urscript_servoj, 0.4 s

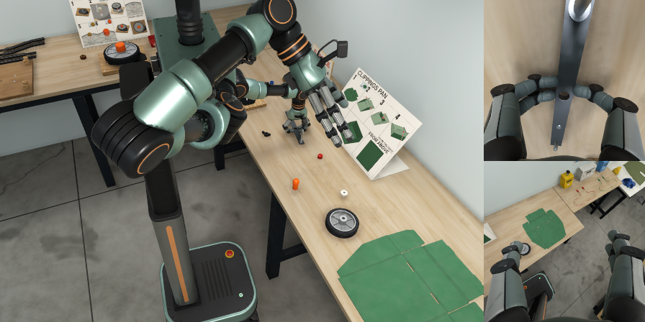R joints 55 138 137 -63 88 -40, 277 -415 1569, 52 -44 -73, -47 -86 19, 126, tips 0 -75 146, 12 74 147, -12 74 147. L joints 25 9 50 9 -74 -5, 534 318 858, 3 0 -100, -100 -2 -3, 20, tips 0 20 128, 12 -15 130, -12 -20 129. Torso joints 926. Base. Camera -57 -917 2032, 18 68 -71, 97 -26 0
servoj([0.9629, 2.4167, 2.3925, -1.1006, 1.5324, -0.6975]) # right
rq_move(0) # right
set_thumb([0.000, -0.075, 0.146]) # right
set_index([0.012, 0.074, 0.147]) # right
set_middle([-0.012, 0.074, 0.147]) # right
servoj([0.4359, 0.1513, 0.8738, 0.1497, -1.2880, -0.0850]) # left
rq_move(215) # left
set_thumb([0.000, 0.020, 0.128]) # left
set_index([0.012, -0.015, 0.130]) # left
set_middle([-0.012, -0.020, 0.129]) # left
set_torso([0.926])
set_base([0.000, 0.000, 0.0000])

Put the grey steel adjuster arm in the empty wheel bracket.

servoj([0.9706, 2.4111, 2.3935, -1.1010, 1.5405, -0.6976]) # right
servoj([0.3936, 0.1623, 1.0237, 0.1593, -1.3915, -0.0698]) # left
rq_move(245) # left
set_thumb([0.000, 0.005, 0.121]) # left
set_index([0.012, -0.002, 0.124]) # left
set_middle([-0.012, -0.008, 0.125]) # left
set_base([0.000, 0.000, 0.0001])
